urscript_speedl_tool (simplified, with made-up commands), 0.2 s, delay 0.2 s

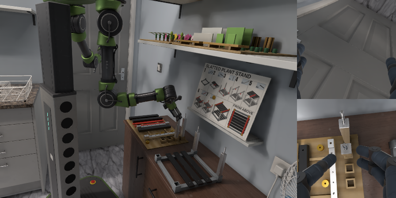R 222 484 1124, 48 85 21, 40 0 -92, 32, tips 0 -25 146, 12 24 146, -12 24 146. L -469 361 1947, 1 88 48, -74 33 -59, 126, tips 0 75 145, 12 -74 147, -12 -74 147. Base. Camera 1471, 3 32 95, 100 -8 0

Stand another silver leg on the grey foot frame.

right: speedl(in_tool([0.001, -0.001, 0.060, 0.00, 0.00, 0.00]), a=5)
right: rq_move(192)
right: set_thumb([0.000, 0.000, 0.000])
right: set_index([0.000, 0.000, 0.000])
right: set_middle([0.000, 0.000, 0.000])
left: speedl(in_tool([0.000, 0.000, 0.000, 0.00, 0.00, 0.00]), a=5)
left: rq_move(0)
left: set_thumb([0.000, 0.000, 0.000])
left: set_index([0.000, 0.000, 0.000])
left: set_middle([0.000, 0.000, 0.000])
set_base([0.000, 0.000, 0.00])
